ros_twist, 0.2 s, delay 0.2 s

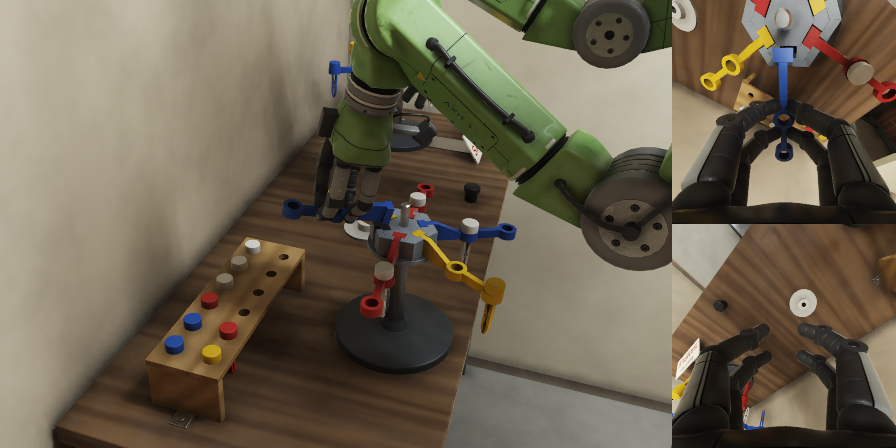R 478 -237 235, 0 0 -100, 67 75 0, 29, tips 18 -23 146, 18 23 146, -18 23 146, -18 -23 147. L 482 108 217, 24 -4 -97, -45 88 -15, 2, tips 18 8 147, 18 -10 147, -18 -9 146, -18 9 146. Base. Camera 273 814 647, 24 -82 -52, -95 -30 3

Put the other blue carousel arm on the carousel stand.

right_twist: {linear: {x: 0.002, y: 0.000, z: 0.001}, angular: {x: 0.00, y: 0.00, z: 0.00}}
right_gripper: {position: 0.029}
right_thumb: {thumb_x: 0.000, thumb_y: 0.000, thumb_z: 0.000}
right_index: {index_x: 0.000, index_y: 0.000, index_z: 0.000}
right_middle: {middle_x: 0.000, middle_y: 0.000, middle_z: 0.000}
right_ring: {ring_x: 0.000, ring_y: 0.000, ring_z: 0.000}
left_twist: {linear: {x: -0.006, y: 0.000, z: -0.016}, angular: {x: 0.00, y: 0.00, z: 0.00}}
left_gripper: {position: 0.000}
left_thumb: {thumb_x: 0.000, thumb_y: 0.000, thumb_z: 0.000}
left_index: {index_x: 0.000, index_y: 0.000, index_z: 0.000}
left_middle: {middle_x: 0.000, middle_y: 0.000, middle_z: 0.000}
left_ring: {ring_x: 0.000, ring_y: 0.000, ring_z: 0.000}
cmd_vel: {linear: {x: 0.000, y: 0.000}, angular: {z: 0.00}}
